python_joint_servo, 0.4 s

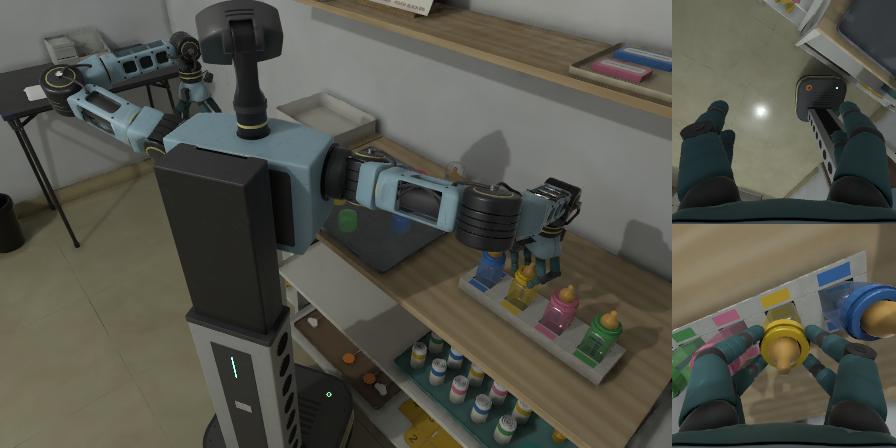R joints 67 126 -87 105 100 -71 -62, 202 -611 128, 0 0 -100, 77 63 0, 40, tips 19 -28 131, 19 29 131, -19 29 131, -19 -26 131. L joints 21 106 -2 128 -66 96 -54, 329 341 289, 0 0 -100, 0 -100 0, 112, tips 19 66 131, 19 -66 131, -19 -66 131, -19 66 131. Torso joints 720. Base. Camera -681 -446 893, 73 27 -62, 34 -94 0
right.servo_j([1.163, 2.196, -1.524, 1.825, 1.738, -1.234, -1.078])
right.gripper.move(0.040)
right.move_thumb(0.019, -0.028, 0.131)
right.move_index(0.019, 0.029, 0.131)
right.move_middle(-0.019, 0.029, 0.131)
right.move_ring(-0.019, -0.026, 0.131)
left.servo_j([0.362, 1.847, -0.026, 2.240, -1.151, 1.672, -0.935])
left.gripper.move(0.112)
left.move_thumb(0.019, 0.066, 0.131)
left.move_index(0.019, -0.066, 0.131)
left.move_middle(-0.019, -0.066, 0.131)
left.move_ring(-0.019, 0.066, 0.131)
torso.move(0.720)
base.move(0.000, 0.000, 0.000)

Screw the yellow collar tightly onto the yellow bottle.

right.servo_j([1.145, 2.195, -1.521, 1.827, 1.744, -1.219, -0.581])
right.gripper.move(0.025)
right.move_thumb(0.019, -0.012, 0.126)
right.move_index(0.019, 0.005, 0.123)
right.move_middle(-0.019, 0.006, 0.124)
right.move_ring(-0.019, -0.004, 0.123)
left.servo_j([0.363, 1.846, -0.030, 2.241, -1.153, 1.670, -0.934])
torso.move(0.721)
